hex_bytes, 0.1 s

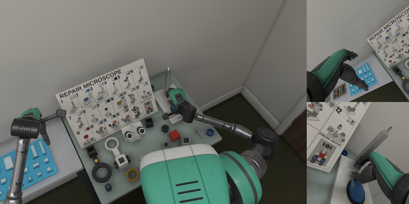R 107 1181 778, -13 90 41, -28 -43 86, 13, tips 14 35 123, 24 63 126, 6 64 125, -10 40 66, -22 39 59. L -378 886 453, 0 100 0, 48 0 -88, 96, tips 15 12 123, 21 -106 124, 4 -106 125, -13 -107 122, -28 -104 102. Base. Camera 1229, 2 84 54, 100 -2 0

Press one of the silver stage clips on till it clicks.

7FF7FF80580080080093B80F7E17F9800800800800800800800800800800800800800800800800800800000800800800800800800800800800800800800800800800800800800
